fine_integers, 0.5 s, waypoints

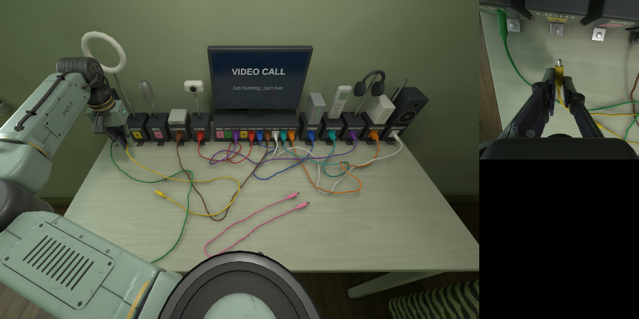R 722 379 89, 5 0 -100, 10 -100 1, 11. Base. Head 0 50. Camera 233 0 573, 65 0 -76, 0 -100 0
72155,37896,8851,31321,1525,759,1057,0,0,0,16,8675

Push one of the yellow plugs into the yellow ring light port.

76095,38986,5223,31415,105,857,742,-1,-2,-1,16,8674
